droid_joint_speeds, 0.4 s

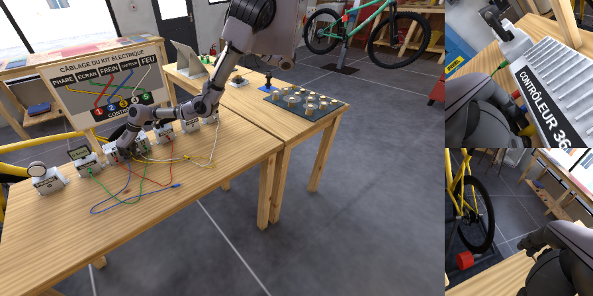R joints -12 26 133 18 -82 18, 399 -330 214, 0 2 -100, 100 0 0, 96, tips 15 -12 123, 26 106 124, 5 106 125, -16 106 122, -40 102 103. L joints 23 9 57 -25 -62 67, 567 438 48, 0 -1 -100, -50 -87 1, 7, tips 14 -34 124, 21 -57 126, 5 -56 125, -12 -43 55, -28 -40 50. Torso joints 619. Base. Camera -200 920 672, 36 -68 -63, -91 -42 -7

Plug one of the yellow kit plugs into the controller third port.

[0.00, 0.01, 0.00, 0.00, 0.00, 0.00, 0.00, 0.000, 0.000, 0.000, 0.000, 0.000, 0.000, 0.000, 0.000, 0.000, 0.000, 0.000, 0.000, 0.000, 0.000, 0.000, 0.02, -0.03, -0.03, -0.04, 0.02, 0.03, 1.00, 0.001, -0.013, -0.006, -0.003, 0.005, -0.004, 0.000, 0.008, -0.005, 0.000, 0.000, 0.000, 0.000, 0.000, 0.000, 0.000, 0.000, 0.000, 0.000]
